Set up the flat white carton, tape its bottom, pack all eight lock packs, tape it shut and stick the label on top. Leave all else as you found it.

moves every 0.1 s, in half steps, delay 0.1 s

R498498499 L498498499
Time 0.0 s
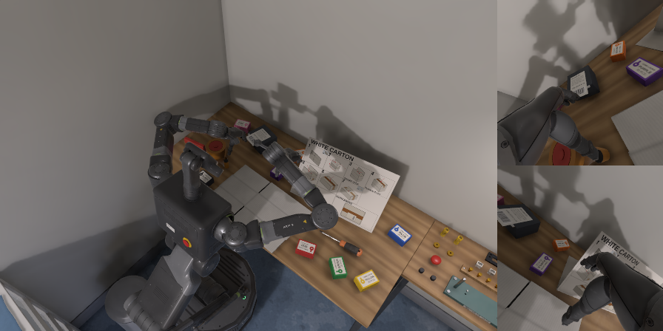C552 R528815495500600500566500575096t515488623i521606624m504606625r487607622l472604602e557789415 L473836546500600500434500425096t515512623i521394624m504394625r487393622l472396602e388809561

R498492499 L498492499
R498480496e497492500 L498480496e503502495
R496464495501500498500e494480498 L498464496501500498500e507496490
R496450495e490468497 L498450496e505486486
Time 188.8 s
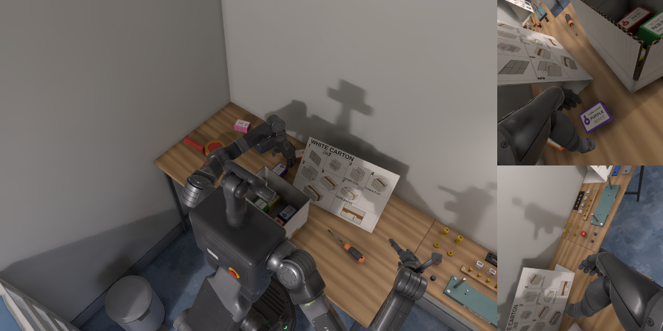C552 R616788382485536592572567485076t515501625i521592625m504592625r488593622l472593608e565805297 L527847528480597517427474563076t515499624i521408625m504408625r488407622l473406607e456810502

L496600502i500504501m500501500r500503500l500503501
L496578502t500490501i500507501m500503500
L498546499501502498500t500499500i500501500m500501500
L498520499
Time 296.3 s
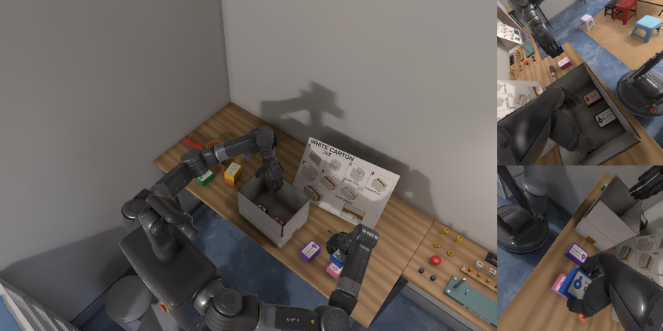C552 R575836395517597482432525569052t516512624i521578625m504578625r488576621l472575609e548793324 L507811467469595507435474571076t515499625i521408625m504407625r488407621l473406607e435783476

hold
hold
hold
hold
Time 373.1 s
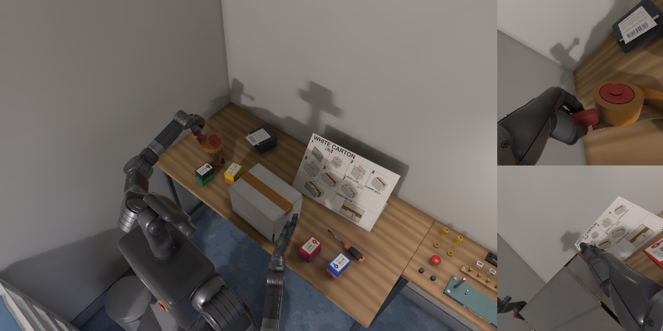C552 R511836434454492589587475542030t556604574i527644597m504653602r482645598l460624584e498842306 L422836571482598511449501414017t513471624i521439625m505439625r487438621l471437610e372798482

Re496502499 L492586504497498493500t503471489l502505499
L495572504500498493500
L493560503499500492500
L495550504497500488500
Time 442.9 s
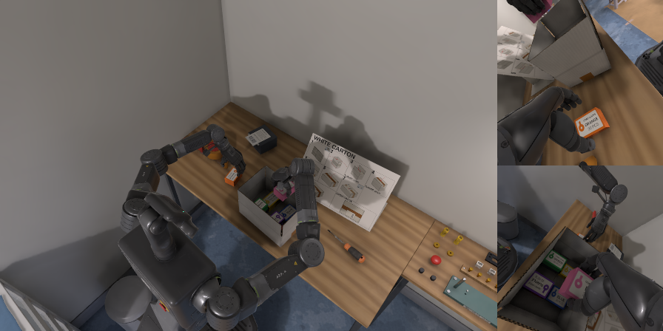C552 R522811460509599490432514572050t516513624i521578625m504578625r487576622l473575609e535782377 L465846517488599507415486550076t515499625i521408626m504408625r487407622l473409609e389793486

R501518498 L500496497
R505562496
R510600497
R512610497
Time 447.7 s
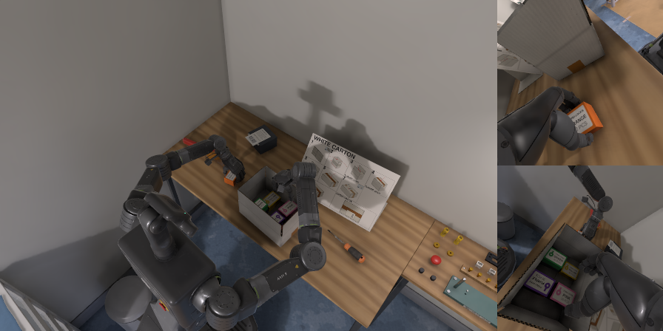C552 R524810458507599490437512577080t515499625i521594626m504594625r487595622l472596607e537784374 L465864518488599507416486552050t516488625i520423626m504423626r487424621l473425609e392799484

R580416412508564520500i500507499m500510500e555484396
R584426403508574523500i500505499r500505500
R575436402507580525500i500503499
R563442405507580525500
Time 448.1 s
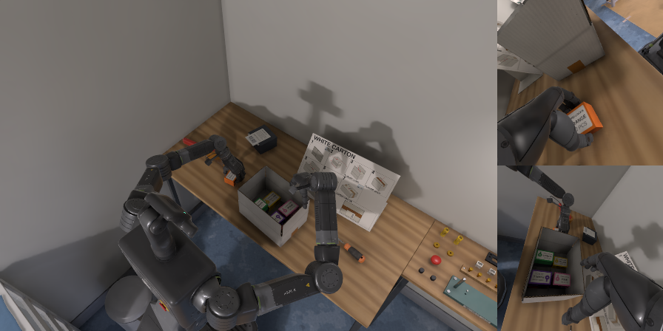C552 R538794442491599496474502597096t515488623i521605625m504606625r487606622l472604602e546780355 L466864518488599507416486552050t515488624i520423626m504423626r487424621l473425609e392799484

R550446410508578523500
R542448414508576523500
R536450415508576523500
R535452417507574525500 L498490499
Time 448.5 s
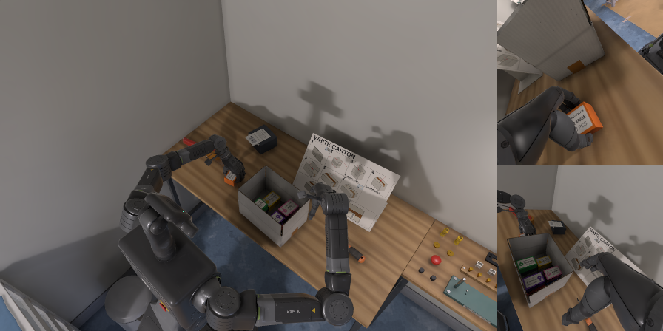C552 R548783424475596512532496595096t515488623i521603625m504606625r487607622l472605602e551779329 L465864518488599507416486552050t515488624i520423626m504423626r487423621l473425609e392799484

R532454424505572528500 L501448498500502500500
R527460435503568534500 L503396495
R519472457497562545500 L510358490500504500500
R510484475494554557500 L510350485500504500500
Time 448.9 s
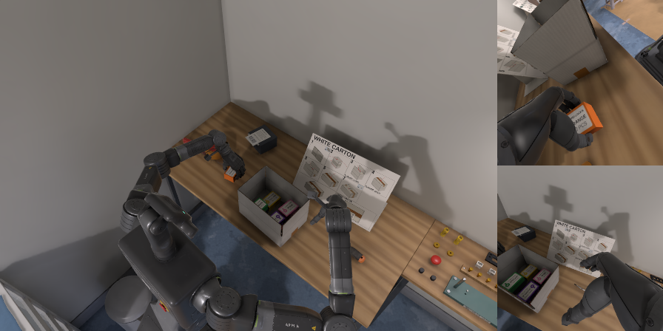C552 R553776413467590527568503573096t515488623i521603625m504606625r487607622l472605602e550777318 L466852517488599507416486553050t515488624i520423626m504423626r487423621l473425609e391796485

R501496496493544569500e502494511 L516352482500506500500e506442516
R494504508492538576500 L520354480500506500500e517442514
R489510512493536579500 L530366468500508500500t498482498i501510498e529446511
R486510512492536580500 L544382453500510500500e540454506
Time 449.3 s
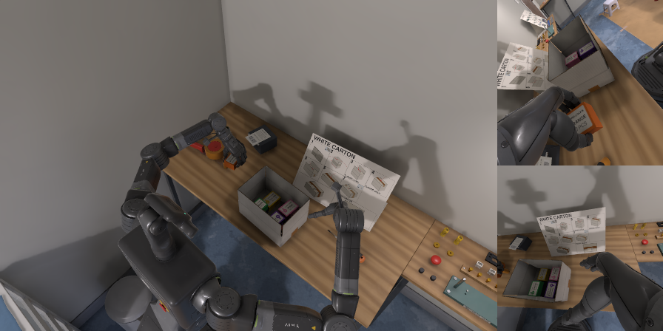C552 R552775413438570537576541550096t515488623i521603625m504606625r487607622l472605602e550776318 L470824514488599508418486556050t515488624i520423626m504423626r487423621l473425609e391785488

R487510511492538580500 L566414429500512500500
R485510511493538579500 L586446407499514502500
R485512511493538579500 L610478384499516502500
R483512510493536579500 L624496372500518500500t501481498m500506498
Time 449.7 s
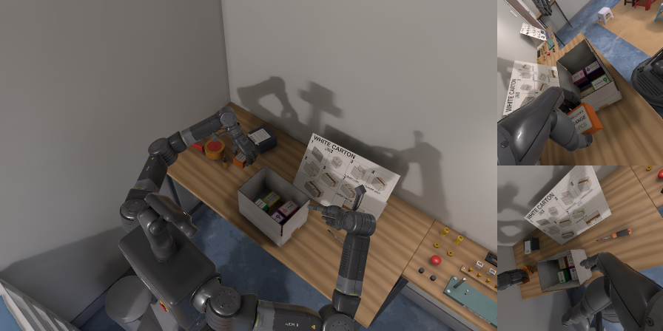C552 R549776416422534552554579530096t515488623i521603625m504606625r487607622l472605602e550781320 L483809500489599509423486563050t514489624i522424625m504423626r487423621l473425609e401779489

R483510510492536580500 L631506365500518500500e616502465
R480510510494536577500 L625508370500516497500e615494459
R483504507496526554500 L585504408500512497500
L535502458
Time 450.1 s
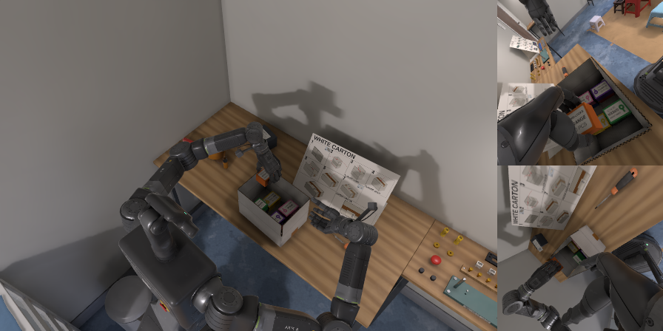C552 R546777419430494571509598517096t515488623i521603625m504606625r487607622l472605602e548788315 L510810473490599510432486572050t514489624i522424625m504423625r487423621l473425609e426778481

R494496501 L501498496
hold
hold
hold
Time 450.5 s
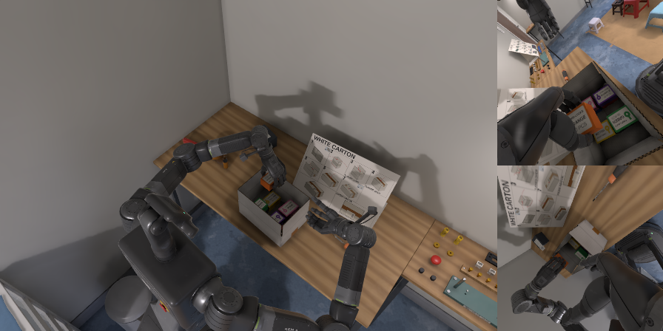C552 R546776419431493572508598517096t515488623i521604625m504606625r487607622l472605602e548788315 L510810473490599510432486572050t514489624i522424625m504423625r487423621l473425609e427778481

hold
hold
hold
hold
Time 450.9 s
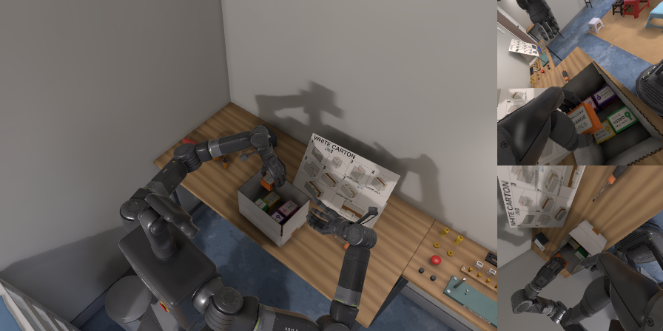C552 R546777419431493572508598517096t515488623i521604625m504606625r487607622l472605602e548788315 L511810472490599510432486572050t514489624i522424625m504423625r487423621l473425609e427778481

hold
hold
Lt502481498i499509499l499500500
hold
hold
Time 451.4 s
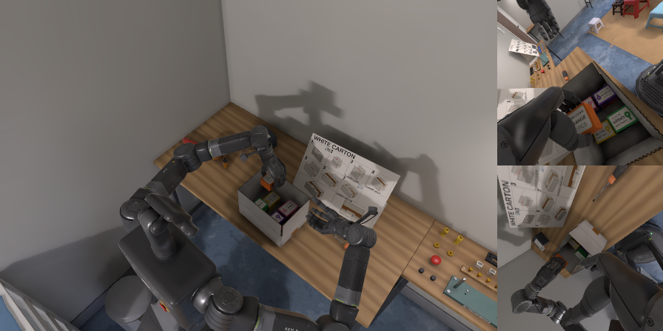C552 R546777419431493572508598517096t515488623i521604625m504606625r487607622l472605602e548788315 L510810473491599510432486572050t515489624i521423625m504423625r487424621l472425609e427778481

hold
Li500510498l501501500
hold
hold
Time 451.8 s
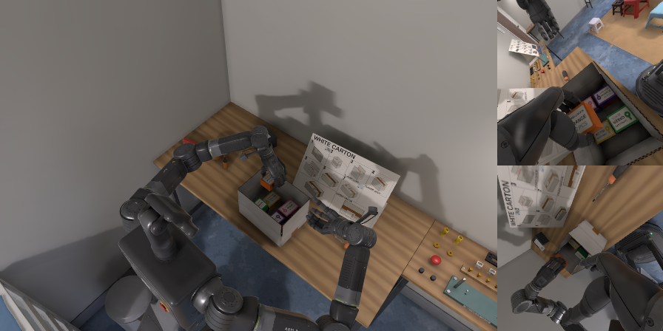C552 R546777419431493572508598517096t515488623i521604625m504606625r487607622l472605602e548788315 L510810473491599510432486572050t516488624i521423625m504423625r487424621l472425609e427778481

hold
Lt499481498
hold
hold
hold
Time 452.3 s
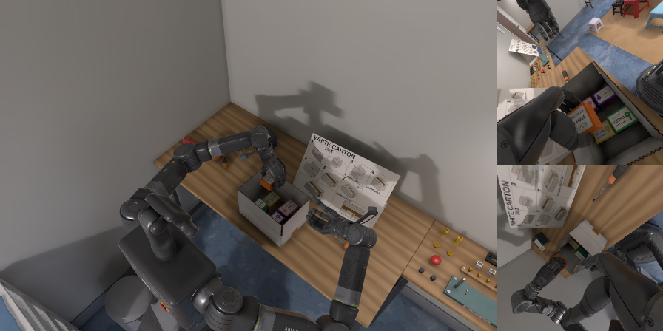C552 R546777419431493572508598517096t515488623i521604625m504606625r487607622l472605602e548788315 L510810473491599510432486572050t515488625i521423625m504423625r487424621l472426609e427778481

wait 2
L499544502
L499590504
L497618510
L500608514500498500500
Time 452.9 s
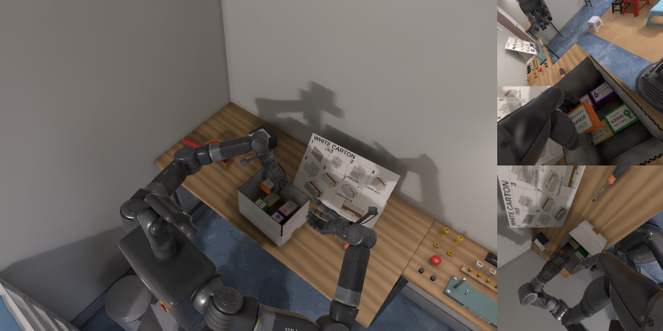C552 R546777419431493572508598517096t515488623i521604625m504606625r487607622l472605602e548788315 L511824473490599510432486572050t515488625i521423625m504423625r487424621l472426609e426786480

L499594519
L499584519
L497574518
L498568513e504522491
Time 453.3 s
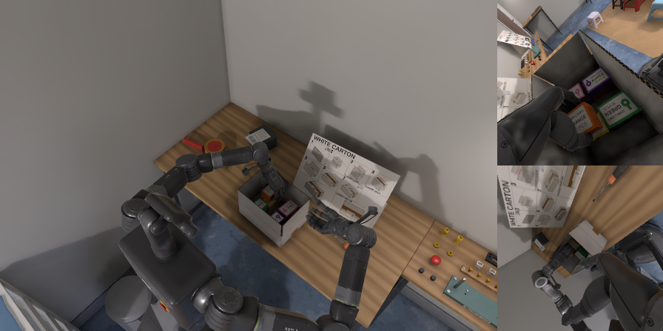C552 R546777419431493572508598517096t515488623i521604625m504606625r487607622l472605602e548788315 L511840477490599510431486571050t515488625i521423625m504423625r487424621l472426609e426792478

L497558508
L497550505
L497528500
L497510500
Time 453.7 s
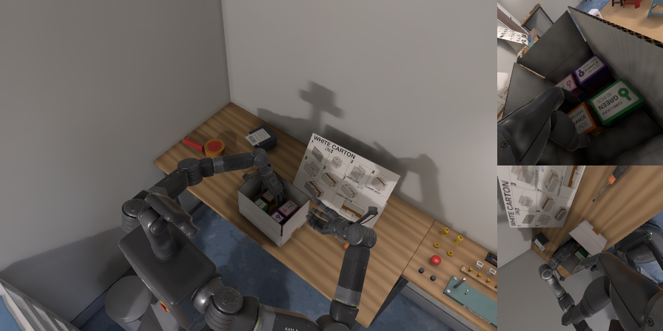C552 R546777419431493572508598517096t515488623i521604625m504606625r487607622l472605602e548788315 L511852478490599510431486571050t515488625i521423625m504423625r487424621l473426609e427797476

hold
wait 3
L496498502
hold
hold
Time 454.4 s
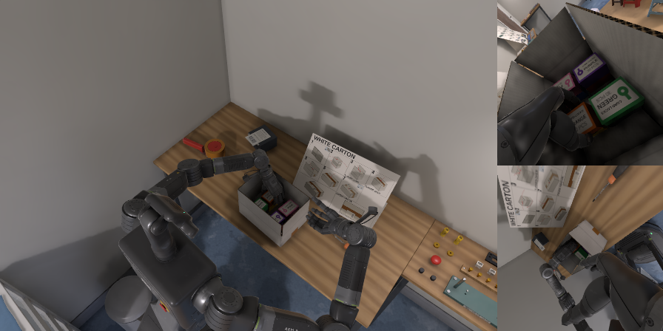C552 R546777419431493572508598517096t515488623i521604625m504606625r487607622l472605602e548788315 L511852478490599510431486571050t515488625i521423625m504423625r487424621l473426609e426797476

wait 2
Lt498481497m501506498l499500500
Lt499484498i500508499m501505499
Lt500493500i500503500m500502500r500501500l500501500
Lt501500500i500499500m499500500r500499500l501500500
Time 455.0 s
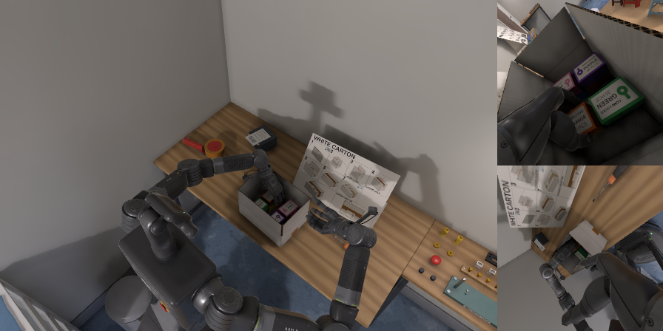C552 R546777419431493572508598517096t515488623i521604625m504606625r487607622l472605602e548788315 L511852478490599510431486571050t515489624i521423625m504423625r487424621l472425609e426797476

L497498500t500501500i500499500m499499500l501499500
Lt500501500i500498500m500498500r500498500l500498500
Lt500502500i500498500m500498500r500497500l500497500
Lt500504500i500495500m500495500r500495500l500494500
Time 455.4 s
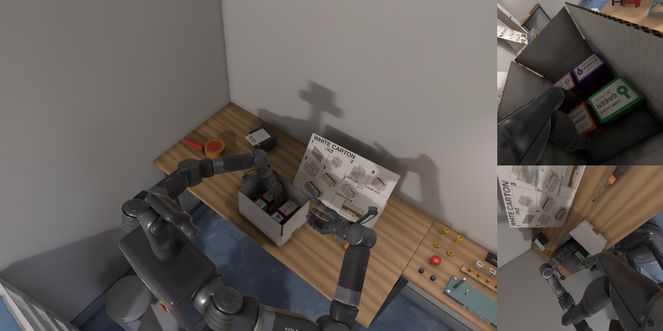C552 R546777419431493572508598517096t515488623i521604625m504606625r487607622l472605602e548788315 L511852478490599510431486571055t515491625i521421625m504421625r487422621l473424609e426797476

Lt500505500i500492500m500492500r500491500l500489500
Lt500502500
hold
L496496499l500498500
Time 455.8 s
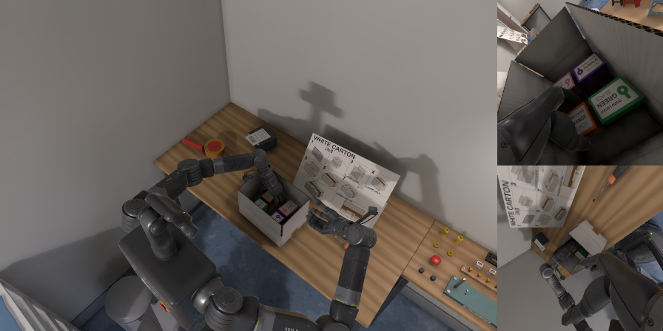C552 R546777419431493572508598517096t515488623i521604625m504606625r487607622l472605602e548788315 L511852479490599510431486571067t515495625i521413625m504413625r487413622l473413609e426797476

L496466495l500498500
L497426490t500501500i500498500m500498500r500498500l500497499
L499398484t500504500i500495500m500495500r500495500l500495498
L497394480t500504500
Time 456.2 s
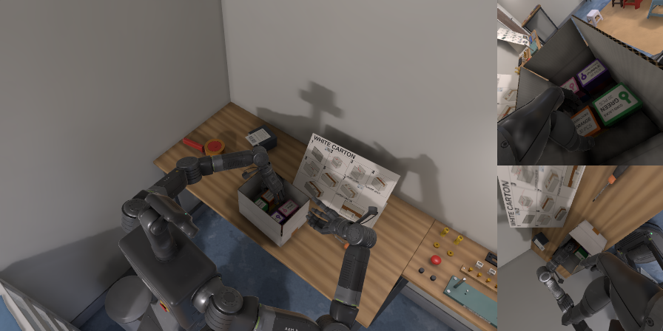C552 R546777419431493572508598517096t515488623i521604625m504606625r487607622l472605602e548788315 L511841477490599510431486571070t515496625i521411625m504411625r487410622l473410609e425793478

L495392479
L496384482e506444512
L492382494498500499500e503442512
L488390506498502496500t500502500i500498500m500498500r500498500l499496498e496446512
